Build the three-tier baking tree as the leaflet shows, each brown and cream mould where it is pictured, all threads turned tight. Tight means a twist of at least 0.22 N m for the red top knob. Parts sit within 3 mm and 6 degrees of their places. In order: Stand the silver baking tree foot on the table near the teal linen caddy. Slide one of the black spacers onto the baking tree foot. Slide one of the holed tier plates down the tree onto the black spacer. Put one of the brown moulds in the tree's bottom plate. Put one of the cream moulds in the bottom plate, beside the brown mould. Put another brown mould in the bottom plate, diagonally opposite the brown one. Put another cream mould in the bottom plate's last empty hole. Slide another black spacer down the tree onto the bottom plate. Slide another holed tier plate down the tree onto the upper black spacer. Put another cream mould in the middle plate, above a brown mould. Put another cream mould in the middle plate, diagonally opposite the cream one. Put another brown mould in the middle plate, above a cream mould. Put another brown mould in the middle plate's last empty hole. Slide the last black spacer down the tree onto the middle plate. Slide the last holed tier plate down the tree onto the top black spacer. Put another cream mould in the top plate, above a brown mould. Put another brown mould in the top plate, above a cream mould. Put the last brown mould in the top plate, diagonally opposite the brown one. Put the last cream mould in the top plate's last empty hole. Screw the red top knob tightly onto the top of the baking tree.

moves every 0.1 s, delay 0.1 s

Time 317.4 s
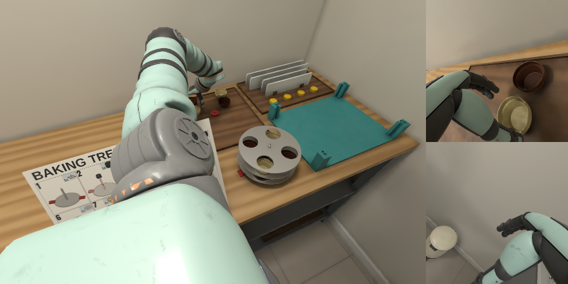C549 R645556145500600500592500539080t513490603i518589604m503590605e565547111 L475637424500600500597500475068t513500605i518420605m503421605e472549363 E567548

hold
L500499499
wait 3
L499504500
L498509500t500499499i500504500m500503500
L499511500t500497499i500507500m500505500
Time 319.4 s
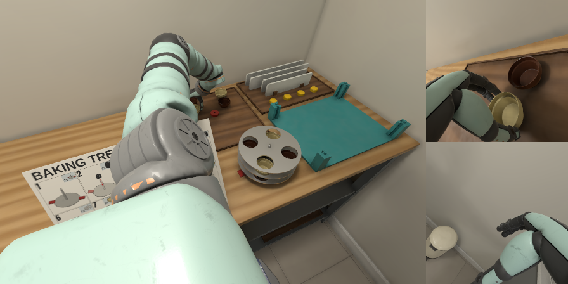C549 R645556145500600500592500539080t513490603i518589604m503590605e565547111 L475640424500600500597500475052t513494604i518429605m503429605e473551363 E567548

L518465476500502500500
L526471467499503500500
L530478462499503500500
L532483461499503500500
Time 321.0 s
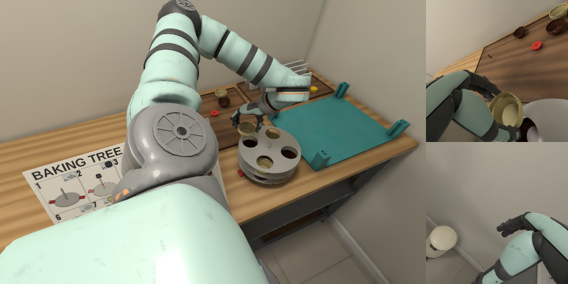C549 R645557145500600500592500539080t513490603i518589604m503590605e565547111 L526613364500600501590501457052t513494604i518430605m503429605e483538363 E567548

L501506496
hold
hold
hold
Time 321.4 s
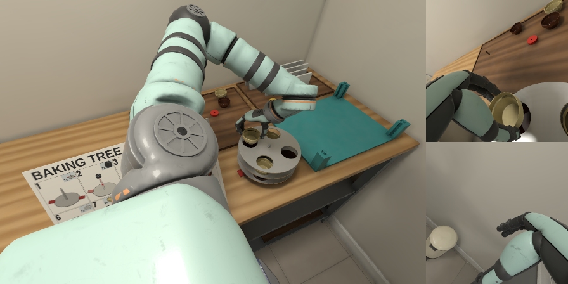C549 R645556145500600500592500539080t513490603i518589604m503590605e565547111 L528616361500600500590500456052t513494604i518430605m503429605e486540363 E567548

hold
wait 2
L499499501
hold
hold
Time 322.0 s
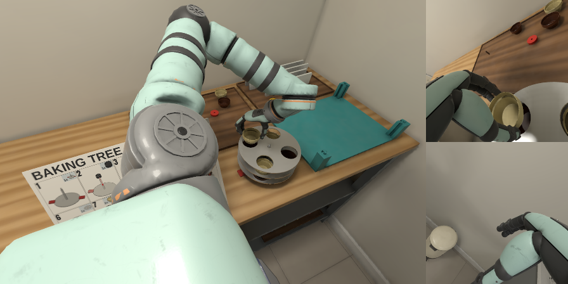C549 R645556145500600500592500539080t513490603i518589604m503590605e565547111 L528616361500600500590500456052t513494604i518430605m503429605e486540363 E567548

hold
L498502499501500499500
L497505499
L498508500501500499500
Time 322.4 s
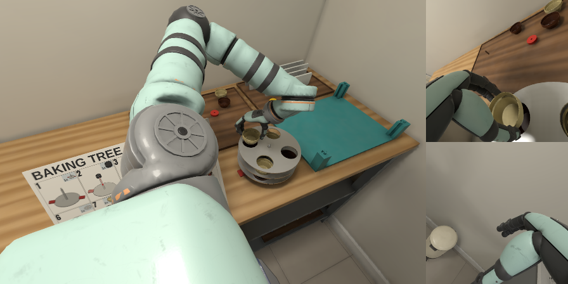C549 R645556145500600500592500539080t513490603i518589604m503590605e565547111 L528617361500600501590500456052t513494604i518430605m503429605e486540363 E567548

L498511500502500499500
L498510500
L499507500t500494500i499504500m500502500
L499503500t500498500i500501500m500501500
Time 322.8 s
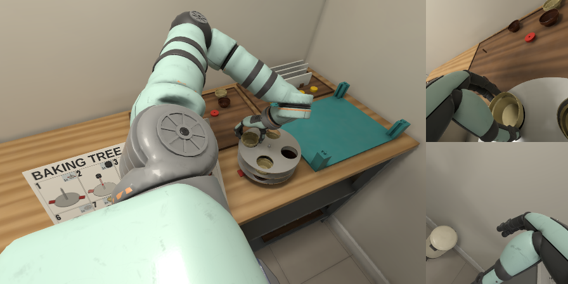C549 R645556145500600500592500539080t513490603i518589604m503590605e565547111 L527622361501600503590500456052t513494604i518430605m503429605e486542364 E567548

Lt500501500i500499500m500499500
Lt500501500i500499500m500499500
Lt500502500i500498500m500498500
Lt500502500i500498500m500497500
Lt500504500i500495500m500495500
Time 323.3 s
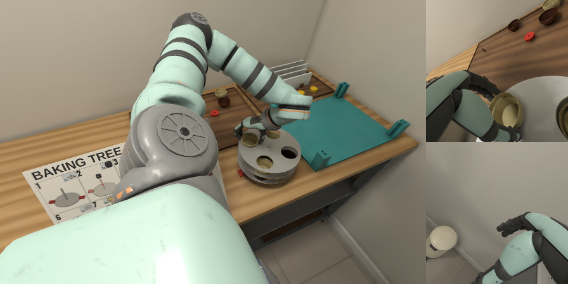C549 R645556145500600500592500539080t513490603i518589604m503590605e565547111 L527622361501600503590500456055t513496604i518428605m503428605e487543364 E567548

Lt500503500
hold
hold
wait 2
L499493500
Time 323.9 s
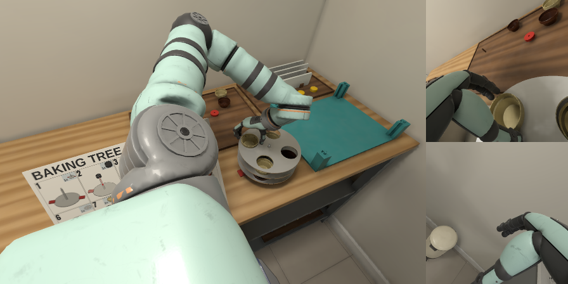C549 R645556145500600500592500539080t513490603i518589604m503590605e565547111 L527622361501600503590500456063t513499604i518423605m503423605e487543364 E567548

L498487502t500502500i500497500m500497500
L491483511500502500500
L483483523499504500500
L475493533499505500500
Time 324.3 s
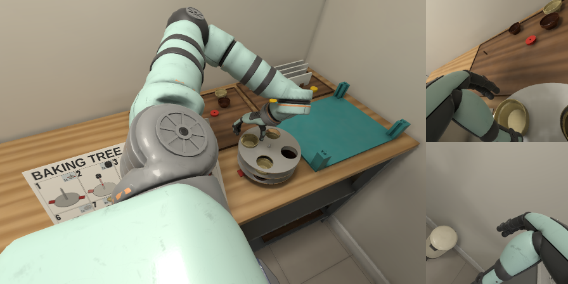C549 R645556145500600500592500539080t513490603i518589604m503590605e565547111 L526618363501600503589500455067t513500604i518421605m503421605e483540363 E567548

L470504539500506500500
L469510541500506500500
L470511541500506500500
L470511542501507501500
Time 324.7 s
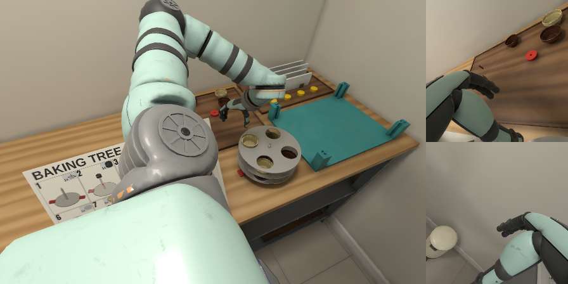C549 R645556145500600500592500539080t513490603i518589604m503590605e565547111 L514618379501600501585499448068t513501604i518420605m503420605e472536362 E567548

L470511542501507500500
L470511541500506500500
L469511541500506500500
L469511541501507500500
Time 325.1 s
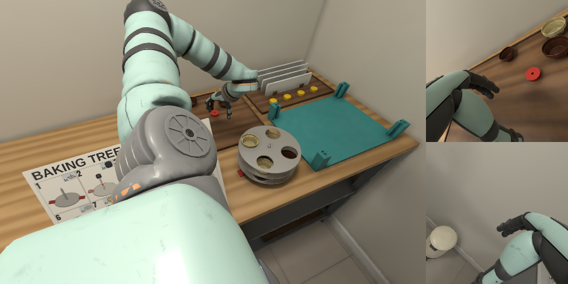C549 R645556145500600500592500539080t513490603i518589604m503590605e565547111 L501624397501600500580500440068t513501604i518420605m503420605e466535360 E567548

L469511541501507500500
L470511541501507500500
L470511541501507500500
L470511541500506500500
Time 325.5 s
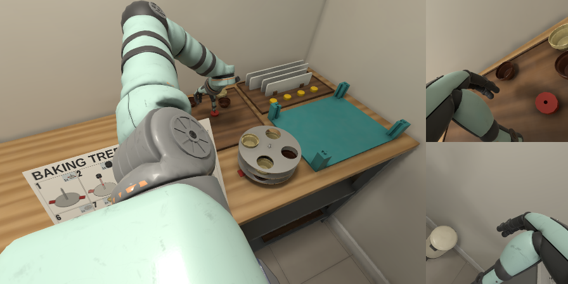C549 R645556145500600500592500539080t513490603i518589604m503590605e565547111 L488629416500600500573500432068t513501604i518420605m503420605e465537360 E567548

L471511540500506500500
L473510537501506500500
L476509533501505500500
L483506523501504500500
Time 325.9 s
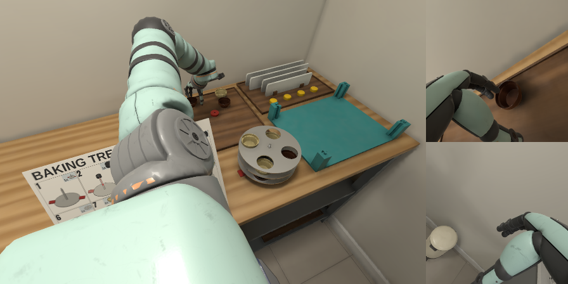C549 R645556145500600500592500539080t513490603i518589604m503590605e565547111 L475635433500600499567499426068t513501604i518420605m503420605e467545362 E567548

L490503513502503500500
L495501506
hold
hold
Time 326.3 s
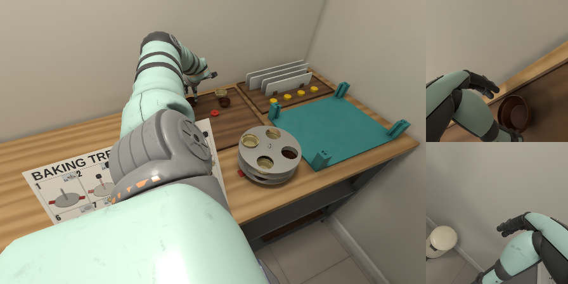C549 R645556145500600500592500539080t513490603i518589604m503590605e565547111 L470637440500600500564500423068t513501604i518420605m503420605e469551362 E567548

hold
hold
hold
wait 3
L500504500
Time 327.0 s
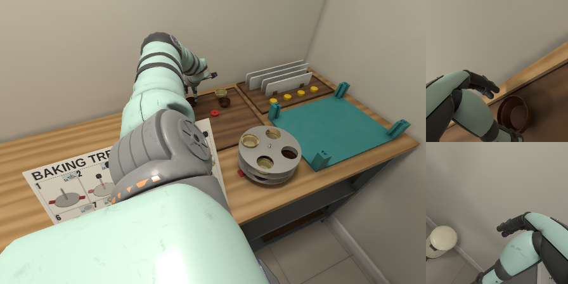C549 R645556145500600500592500539080t513490603i518589604m503590605e565547111 L470637440500600500564500423068t513501604i518420605m503420605e469551362 E567548

L499509500t500497500i500503500m500503500
L499511501t500494500i500505500m500505500
L500511500i500505500m500505500
L500506499t500495500i500505500m500505500
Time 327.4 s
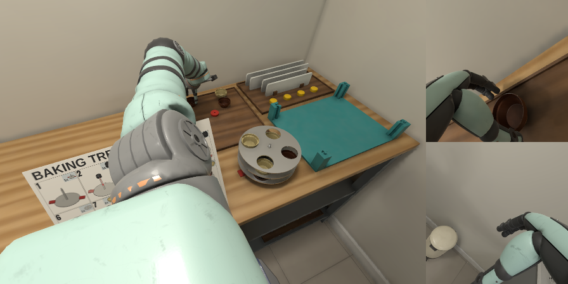C549 R645556145500600500592500539080t513490603i518589604m503590605e565547111 L470641441500600500564500423063t513498604i518423605m503423605e471555362 E567548

L499500500t500495500i500505500m500505500
Lt500495500i500505500m500505500
Lt499500500i500501500m500502500
Lt500496500i500502500
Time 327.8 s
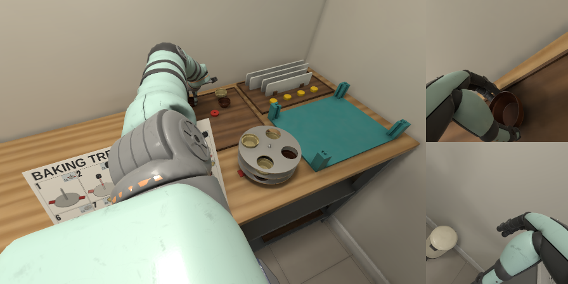C549 R645556145500600500592500539080t513490603i518589604m503590605e565547111 L470643441500600500564500423053t513494604i518428605m503428605e471557362 E567548

Lt500492500i499504500
hold
L499492499t500492500i500505500m500503500
L500484498
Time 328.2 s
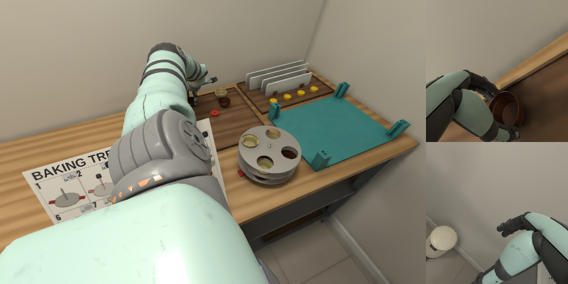C549 R645556145500600500592500539080t513490603i518589604m503590605e565547111 L470642441500600500564500423053t513493604i518428605m503428605e471557362 E567548

L505474494500499500500t501493500
L512466488499498500500
L522466478499497500500
L531472470500497500500
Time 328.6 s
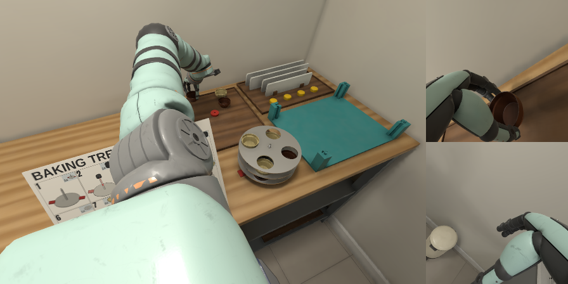C549 R645556145500600500592500539080t513490603i518589604m503590605e565547111 L474631437500600500565500424052t513493605i518429605m503428605e468547362 E567548

L535479467500496500500
L537485465499496499500
L539488464499496499500
L539489464499495500500
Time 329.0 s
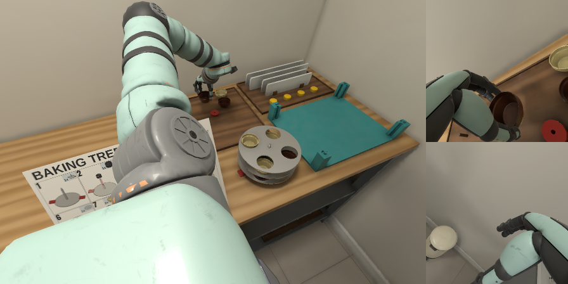C549 R645556145500600500592500539080t513490603i518589604m503590605e565547111 L490623423500600501569500428052t513493605i518429605m503428605e465537360 E567548

L538490464499495500500e511497502
L539490464499496500500
L539490464499496500500
L539490464499495500500
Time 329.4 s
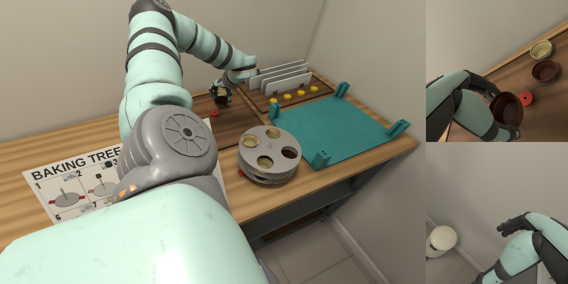C549 R645556145500600500592500539080t513490603i518589604m503590605e565547111 L507619407500600501574500433052t513493605i518429605m503429605e468535361 E567548

L539490464499495500500
L539491464499496500500
L538490464500496500500
L538490463500496500500
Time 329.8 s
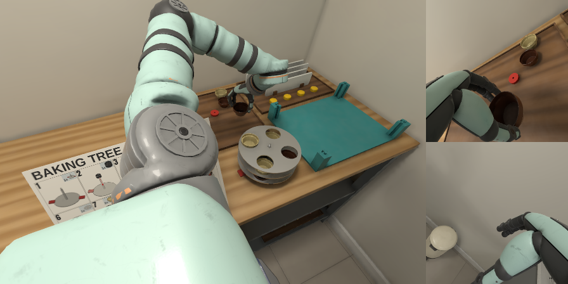C549 R645556145500600500592500539080t513490603i518589604m503590605e565547111 L524615392500600500578500438052t513493605i518429605m503429605e477537363 E567548

L538491464499496500500
L538492464499496500500
L535497467499496500500
L529503472499496500500
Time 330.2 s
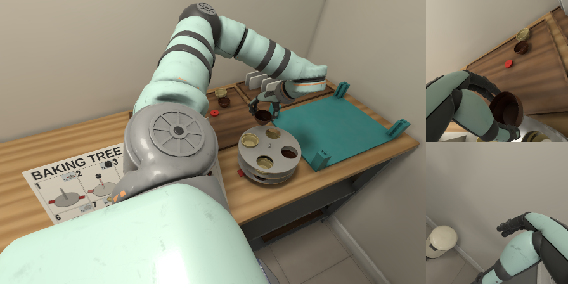C549 R645556145500600500592500539080t513490603i518589604m503590605e565547111 L542612376500600500582500443052t513493605i518429605m503429605e491539363 E567548

L518508482
L508509492
L501506498
hold
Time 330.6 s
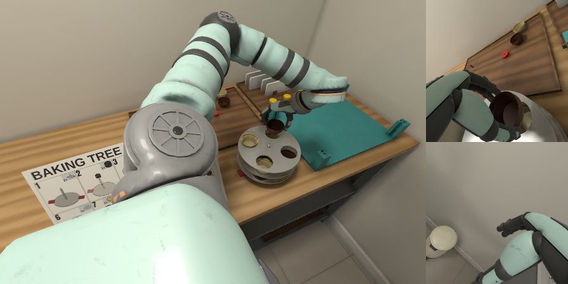C549 R645556145500600500592500539080t513490603i518589604m503590605e564547111 L549616370500600500584500445052t513493605i518429605m503429605e501542362 E567548

hold
hold
hold
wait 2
L499498501
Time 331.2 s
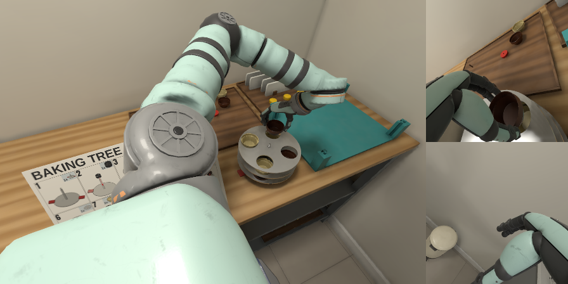C549 R645556145500600500592500539080t513490603i518589604m503590605e565547111 L549616370500600500583500445052t513493605i518429605m503429605e501543362 E567548

hold
hold
hold
L498505500
L498512500
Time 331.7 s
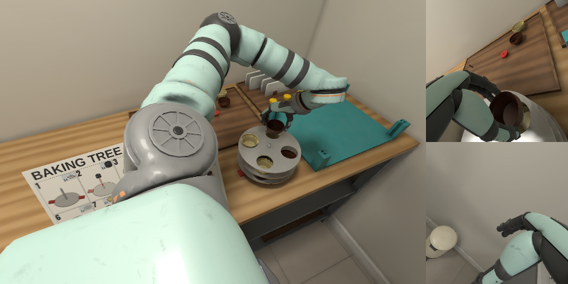C549 R645556145500600500592500539080t513490603i518589604m503590605e565547111 L549616370500600500583500445052t513493605i518429605m503429605e501543362 E567548

L499514500499500500500
L499512500t500494500i499504500m501502500
L499506500t500498500i500501500m500501500
Lt500501500i500499500m500499500
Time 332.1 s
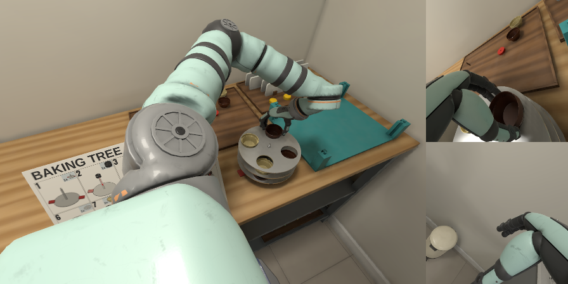C549 R645556145500600500592500539080t513490603i518589604m503590605e565547111 L548622370499600499584500445052t513493605i518429605m503428605e502546362 E567548

Lt500501500i500499500m500499500
Lt500502500i500498500m500498500
Lt500502500i500497500m500497500
Lt500504500i500496500m500496500
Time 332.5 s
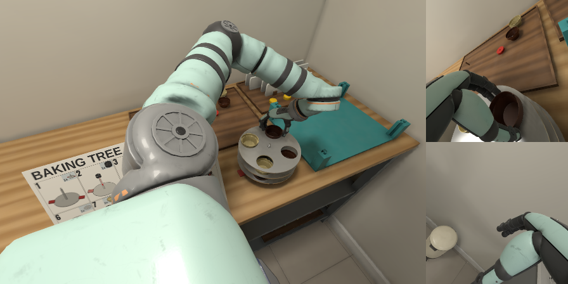C549 R645556145500600500592500539080t513490603i518589604m503590605e565547111 L549622370500600499583500445056t513495605i518427605m503427606e503547362 E567548

Lt500503500
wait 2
L498499500
hold
L499499500
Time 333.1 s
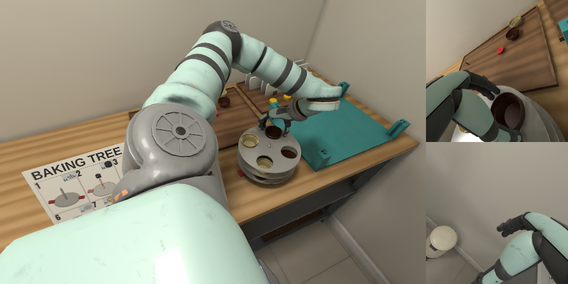C549 R645556145500600500592500539080t513490603i518589604m503590605e565547111 L549622370500600499583500445062t513498605i518423605m503423606e502547362 E567548

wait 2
L499493500
L498486502
L494479508
L488476517500501500500t500503500i500497500m500497500
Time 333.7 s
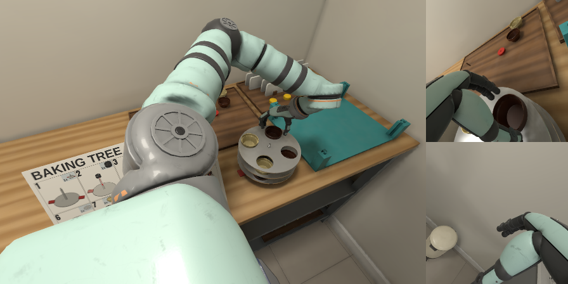C549 R645556145500600500592500539080t513490603i518589604m503590605e565547111 L549619370500600499583499445062t513498605i518423605m503423606e502545362 E567548

L481485530500502500500
L476498539500502500500
L475507543501502500500
L475513543501503500500
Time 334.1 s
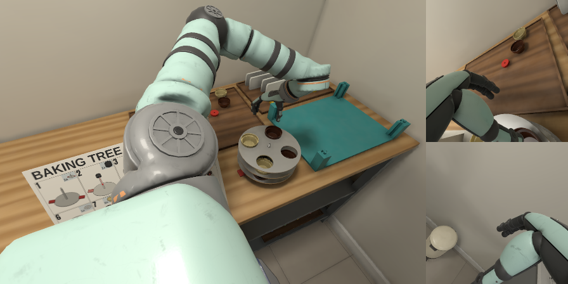C549 R645556145500600500592500539080t513490603i518589604m503590605e565547111 L541614382500600499582499443068t513501605i518421605m503421606e494540363 E567548

L475516542501503500500
L475516541501503500500
L476516540501503499500
L476516540501503499500
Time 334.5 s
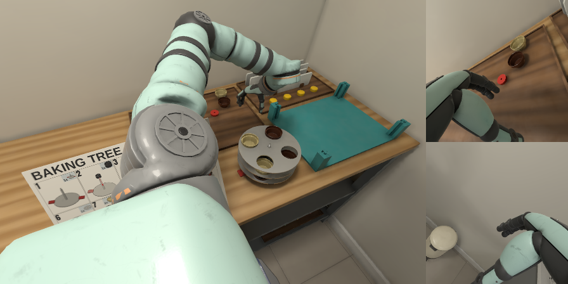C549 R645556145500600500592500539080t513490603i518589604m503590605e565547111 L531621401499600499580500440068t513501605i518421605m503420606e488543363 E567548

L475516541501503500500
L475517541501503500500
L476517541501503499500
L476516540501503499500
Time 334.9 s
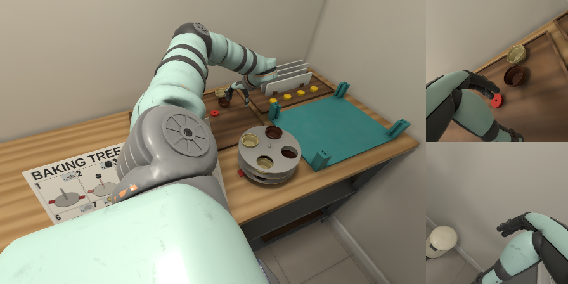C549 R645556145500600500592500539080t513490603i518589604m503590605e565547111 L520628419499600499577500436068t513501605i518421605m503420606e487549364 E567548

L478515536
L481513532501502500500
L486509523
L491505513502501500500
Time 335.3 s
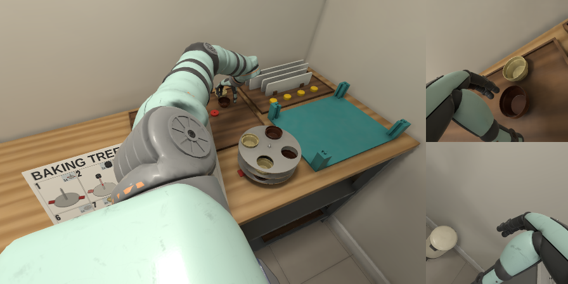C549 R645556145500600500592500539080t513490603i518589604m503590605e565547111 L511635435500600499575499434068t513501605i518421605m503420606e491559363 E567548

L496502505
hold
hold
hold
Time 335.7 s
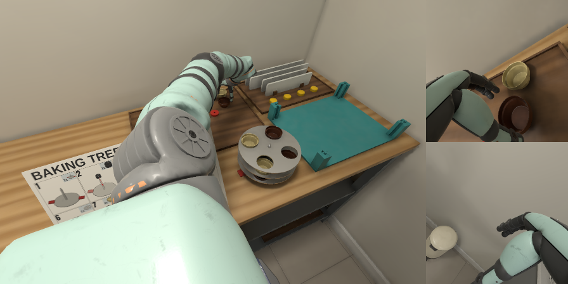C549 R645556145500600500592500539080t513490603i518589604m503590605e565547111 L509637439500600500574500433068t513501605i518421605m503420606e493563362 E567548

hold
hold
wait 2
L500504500
L500509501t500497500i500503500m500502500
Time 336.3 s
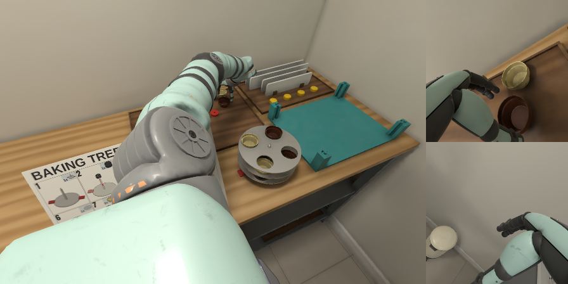C549 R645556145500600500592500539080t513490603i518589604m503590605e565547111 L509637439500600500574500433068t513501605i518421605m503420606e494563362 E567548

L500512501t500495500i500505500m500505500
L500511500
L499506499t500495500i500505500m500505500
L499501499t500495500i500505500m500505500
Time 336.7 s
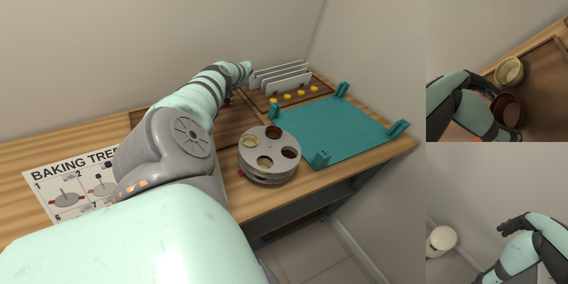C549 R645556145500600500592500539080t513490603i518589604m503590605e565547111 L509642439500600500574500433059t513497605i518425605m503425606e498569360 E567548

Li500505500m500505500
Lt500499500i500501500m500505500
Lt500499500m500500499
Lt500493500i499503500m500501499
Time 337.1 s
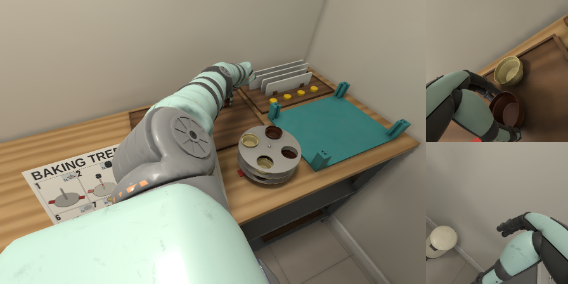C549 R645556145500600500592500539080t513490603i518589604m503590605e565547111 L509643439500600500574500433054t513495605i518429605m503429606e499570359 E567548

L499498500t500491500i499504500
L499492500t500492500i500505500m500502500
L500485498m500503500
L501474492
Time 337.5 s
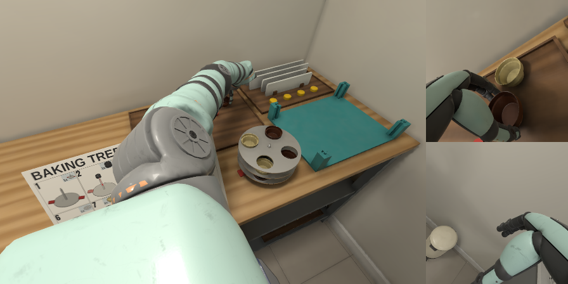C549 R645556145500600500592500539080t513490603i518589604m503590605e565547111 L509641439500600500574501433053t513493605i518429605m503428605e498569360 E567548

L503465483
L506465470
L509469459
L511476453
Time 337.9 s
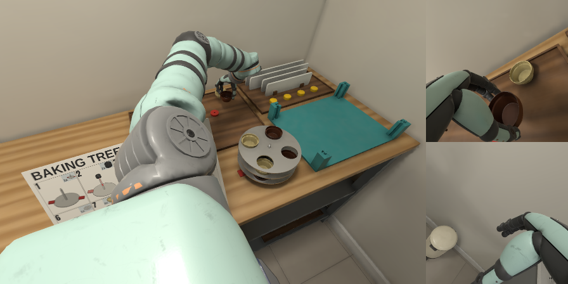C549 R645556145500600500592500539080t513490603i518589604m503590605e565547111 L512628430500600501574501433052t513494605i518429605m503429605e486552364 E567548

L513482451498499500500
L514485450
L513487450499499500500
L513487450499499500500
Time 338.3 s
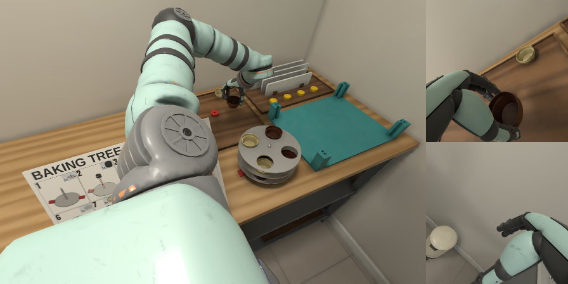C549 R645556145500600500592500539080t513490603i518589604m503590605e565547111 L518620408500600501575501433052t513494605i518429605m503429605e478541363 E567548

L513487449
L513487449
L513487450499499500500
L513487449
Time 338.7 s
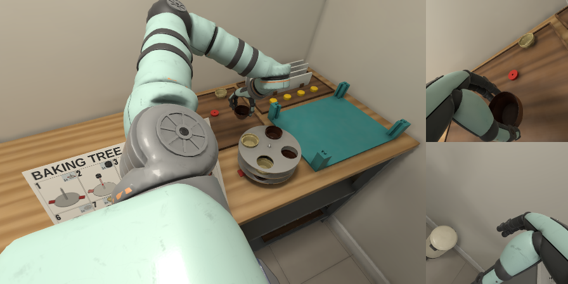C549 R645556145500600500592500539080t513490603i518589604m503590605e565547111 L524615386500600501575501434052t513494605i518429605m503429605e476537362 E567548

L513487449498499500500
L514487450
L514489449499499501500
L513493449
